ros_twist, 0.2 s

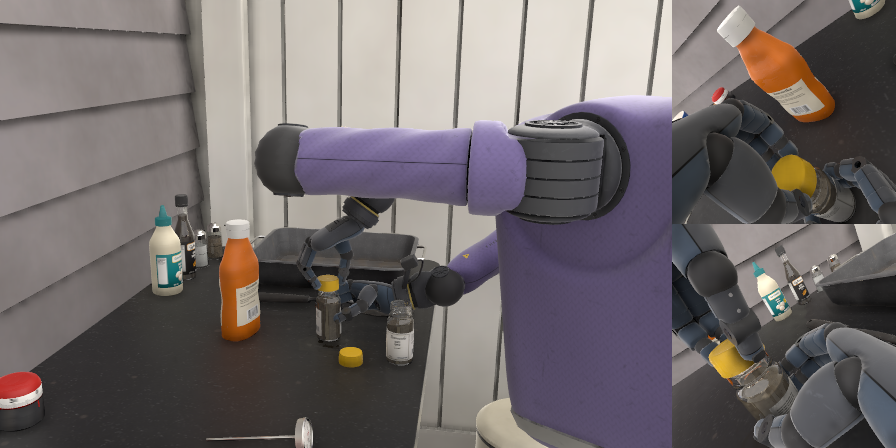R 519 260 46, 1 94 -34, 100 0 1, 35, tips 17 13 105, 26 63 107, 7 63 107. L 519 272 110, -1 1 -100, -34 -94 0, 29, tips 17 -14 106, 26 -59 106, 7 -59 106. Camera -365 842 488, 80 -54 -26, -55 -83 1

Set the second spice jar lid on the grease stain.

right_twist: {linear: {x: 0.000, y: 0.000, z: 0.000}, angular: {x: 0.00, y: 0.00, z: 0.00}}
right_gripper: {position: 0.020}
right_thumb: {thumb_x: 0.000, thumb_y: 0.000, thumb_z: 0.000}
right_index: {index_x: 0.000, index_y: 0.000, index_z: 0.000}
right_middle: {middle_x: 0.000, middle_y: 0.000, middle_z: 0.000}
left_twist: {linear: {x: -0.004, y: -0.001, z: 0.029}, angular: {x: -0.02, y: -0.02, z: 0.53}}
left_gripper: {position: 0.015}
left_thumb: {thumb_x: 0.000, thumb_y: 0.000, thumb_z: 0.000}
left_index: {index_x: 0.000, index_y: 0.000, index_z: 0.000}
left_middle: {middle_x: 0.000, middle_y: 0.000, middle_z: 0.000}
